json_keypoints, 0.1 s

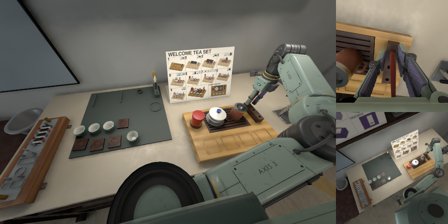R 577 -544 97, 0 0 -100, 18 -98 0, 25. Base. Head -11 50. Camera 231 -15 529, 63 -12 -77, -19 -98 0
{"arm": {"points": [577.4, -544.6, 217.0, 573.2, -522.2, 97.0, 581.3, -566.7, 97.0]}, "base": [0.0, 0.0, 0.000], "head": [-0.191, 0.874]}

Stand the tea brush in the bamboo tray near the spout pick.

{"arm": {"points": [577.3, -544.6, 244.0, 573.2, -522.2, 124.0, 581.4, -566.7, 124.0]}}
